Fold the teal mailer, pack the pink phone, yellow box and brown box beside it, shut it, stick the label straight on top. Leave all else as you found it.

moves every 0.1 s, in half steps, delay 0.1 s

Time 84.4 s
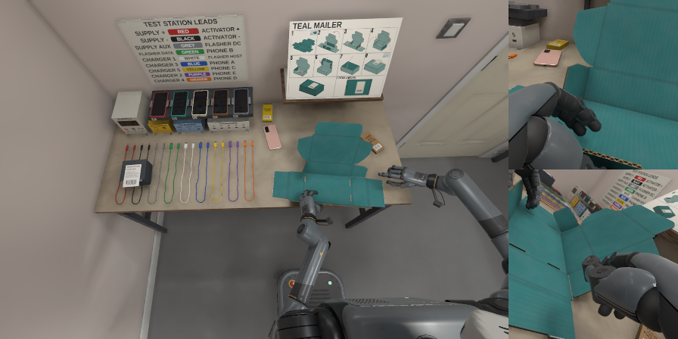C567 R655765348467593518419463545000t550587591i531623614m506554607r486560611e694690253 L569767329560572535544508410044t518476624i527419626m506411625r483407621e522727206

Rt490495501i499490504 Lt502480493i499517496m500517498r500503500
Rt496496501 Lt501486496i499512498m500512499
Ri500498501m500500498r500501494 Lt500500502i500496503m500496502r500499500
R497492497t499498501 L499496499t499509505i501487504m500488502r499495500
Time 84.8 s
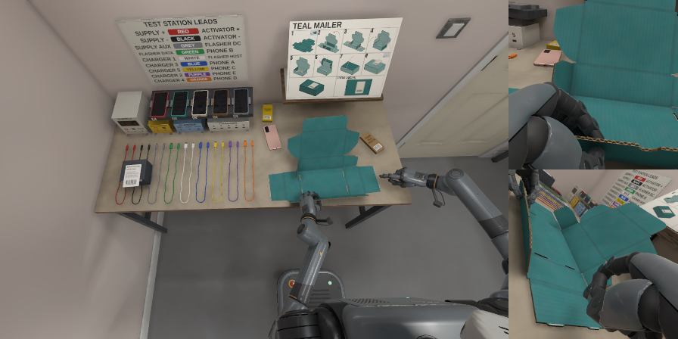C567 R655765348467593518419463545000t536579594i530610620m506540565r487537563e694690252 L569767329560572535544508410005t519456618i525439622m506430623r484410621e522727206

R496480493 L499492499t499529507i503470502m500474500r499486498e486500503
R491472489 L497490500t498557500i504461496m500465496r498479495e477498506
R486472489 L494488500t499557493i504462492m500466493r498482495e475498506
R482476490 L492488500t500539491i503473491m500477493r499485494
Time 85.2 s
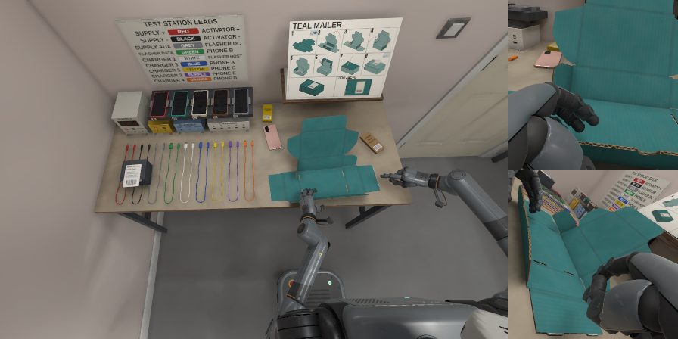C567 R654761347468593518419463545000t535577594i530610620m506540565r487538560e696688251 L568765329560572536544508410082t517498625i528401624m506397623r482392619e519727206

R479480493 L492488500t500518493
R473482493499498499500 L490486499t500506497
R463484495499496496500e507480507 L487486499r500499499
R450484496497492494500e503480514 L486486500503502500500
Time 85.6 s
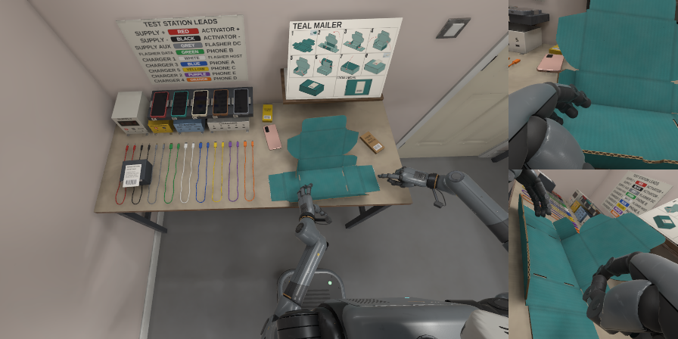C567 R649756345468593518418464545000t535577595i530610620m506540565r487538560e698685249 L566762328560572535544508410096t517524616i530382616m506381617r481381614e516727207

R441484495497488492500e499482521 L483486500
R426486495497486489500 L482486499504502501500e493496490
R417486497497484486500 L477486497
R408486497494480483500 L476486499504500501500
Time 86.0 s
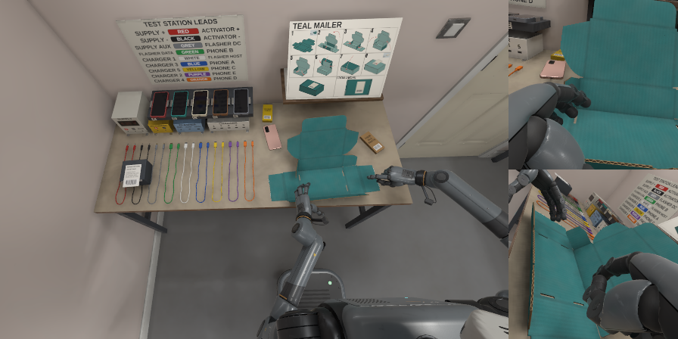C567 R635753344474596513412471537000t535577595i530610620m506540565r487538560e698680253 L563759328560571536542510410096t517524616i530382616m506381617r481381614e513726206

R400488497493478482500 L473486499506502503500
R392490498494476480500 L472486497504502501500
R387492498496476479500e450496571 L472486497506502500500
R385494497494476477500 L472488497507502501500
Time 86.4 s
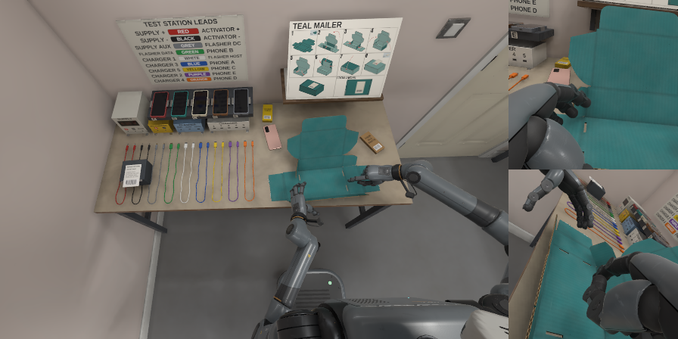C567 R613751343486599505404486522000t535577595i530610620m506540565r487538560e692679265 L557756328560571538541513410096t517524616i530382616m506381617r481381614e508725204

R387494498493474479500 L472488497506502503500
R411496499494480483500 L479490499504502501500
R458498500 L490494499
R493500499
